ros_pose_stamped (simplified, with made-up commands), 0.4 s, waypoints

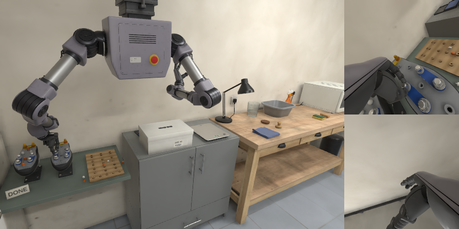R 237 -423 664, 2 -73 68, 82 40 41, 96, tips 15 -12 123, 26 105 124, 5 106 125, -16 106 122, -40 102 103. L 246 444 190, 0 1 -100, -95 32 0, 3, tips 15 -34 124, 21 -58 124, 5 -45 62, -12 -42 56, -28 -40 51. Base. Camera -971 302 813, 83 -43 -34, -45 -89 3
right_pose: {position: {x: 0.2365, y: -0.4231, z: 0.6643}, orientation: {x: 0.349, y: 0.191, z: -0.420, w: 0.816}}
right_gripper: {position: 0.0960}
right_thumb: {thumb_x: 0.0150, thumb_y: -0.0121, thumb_z: 0.1231}
right_index: {index_x: 0.0259, index_y: 0.1054, index_z: 0.1244}
right_middle: {middle_x: 0.0050, middle_y: 0.1063, middle_z: 0.1253}
right_ring: {ring_x: -0.0161, ring_y: 0.1062, ring_z: 0.1217}
right_little: {little_x: -0.0397, little_y: 0.1020, little_z: 0.1032}
left_pose: {position: {x: 0.2457, y: 0.4443, z: 0.1903}, orientation: {x: -0.585, y: 0.811, z: 0.005, w: 0.004}}
left_gripper: {position: 0.0030}
left_thumb: {thumb_x: 0.0148, thumb_y: -0.0336, thumb_z: 0.1238}
left_index: {index_x: 0.0215, index_y: -0.0585, index_z: 0.1244}
left_middle: {middle_x: 0.0050, middle_y: -0.0447, middle_z: 0.0625}
left_ring: {ring_x: -0.0117, ring_y: -0.0419, ring_z: 0.0562}
left_little: {little_x: -0.0276, little_y: -0.0397, little_z: 0.0513}
base: {forward: 0.0000, left: 0.0000, turn_left: 0.000}

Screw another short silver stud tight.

right_pose: {position: {x: 0.2366, y: -0.4229, z: 0.6643}, orientation: {x: 0.354, y: 0.194, z: -0.422, w: 0.812}}
left_pose: {position: {x: 0.2482, y: 0.4436, z: 0.1901}, orientation: {x: -0.269, y: 0.963, z: 0.001, w: 0.000}}
left_gripper: {position: 0.0000}
left_thumb: {thumb_x: 0.0165, thumb_y: -0.0453, thumb_z: 0.1205}
left_index: {index_x: 0.0205, index_y: -0.0483, index_z: 0.1205}
left_middle: {middle_x: 0.0050, middle_y: -0.0447, middle_z: 0.0624}
left_ring: {ring_x: -0.0116, ring_y: -0.0420, ring_z: 0.0561}
left_little: {little_x: -0.0272, little_y: -0.0389, little_z: 0.0520}
base: {forward: -0.0001, left: -0.0004, turn_left: 0.000}
